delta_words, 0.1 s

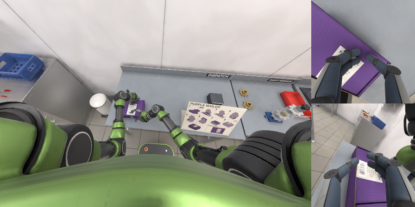R -192 809 301, -92 28 27, 6 -58 82, 18, tips 0 -18 145, 12 16 146, -12 17 147. L -192 863 447, 1 99 17, 86 -9 50, 14, tips 0 16 146, 12 -15 146, -12 -14 146. Base. Camera 962, 0 90 44, 100 0 0

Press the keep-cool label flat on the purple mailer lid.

R right 1 down 2 away 2 tipaway 2 ccw 3 tipright 2 close 6t500505500i500496500m500495500 L up 2 away 2 tipaway 0 open 1t500500500i500500500m500496502 B500500500
